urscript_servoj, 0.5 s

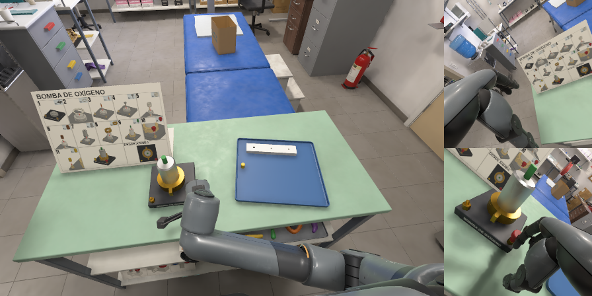R joints 13 20 -66 113 -15 -85 70, 415 28 66, 1 0 -100, 100 3 1, 33, tips 17 10 123, 26 74 125, 6 44 75, -13 40 67. L joints -23 71 63 142 82 -104 43, 357 421 456, -1 0 -100, -95 -30 1, 96, tips 17 13 122, 29 -106 123, 6 -107 125, -18 -107 121. Torso joints 769. Base. Head -8 50. Camera 125 -12 679, 63 -9 -77, -14 -99 0
servoj([0.2344, 0.3573, -1.1493, 1.9672, -0.2615, -1.4865, 1.2219]) # right
rq_move(168) # right
set_thumb([0.017, 0.010, 0.123]) # right
set_index([0.026, 0.074, 0.125]) # right
set_middle([0.006, 0.044, 0.075]) # right
set_ring([-0.013, 0.040, 0.067]) # right
servoj([-0.3968, 1.2329, 1.1000, 2.4802, 1.4314, -1.8076, 0.7585]) # left
rq_move(0) # left
set_thumb([0.017, 0.013, 0.122]) # left
set_index([0.029, -0.106, 0.123]) # left
set_middle([0.006, -0.107, 0.125]) # left
set_ring([-0.018, -0.107, 0.121]) # left
set_torso([0.769])
set_base([0.000, 0.000, 0.0000])
set_head([-0.1376, 0.8787])

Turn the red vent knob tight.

servoj([0.2712, 0.3069, -1.1420, 1.9006, -0.2380, -1.4787, 1.2129]) # right
rq_move(151) # right
set_index([0.027, 0.087, 0.124]) # right
set_middle([0.006, 0.044, 0.074]) # right
servoj([-0.3960, 1.2417, 1.0928, 2.4768, 1.4302, -1.8033, 0.7637]) # left
set_base([0.000, 0.000, 0.0022])
set_head([-0.1363, 0.8783])
